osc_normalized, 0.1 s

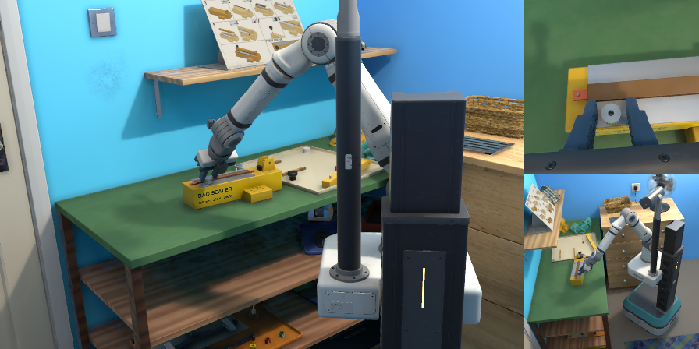R 335 578 96, 53 43 -73, 63 -77 0, 31. Base. Camera -1305 112 624, 94 17 -30, 17 -98 -5

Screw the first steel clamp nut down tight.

[-0.001, -0.002, -0.003, -0.059, 0.061, -0.013, 0.44, 0.000, 0.000, 0.000]
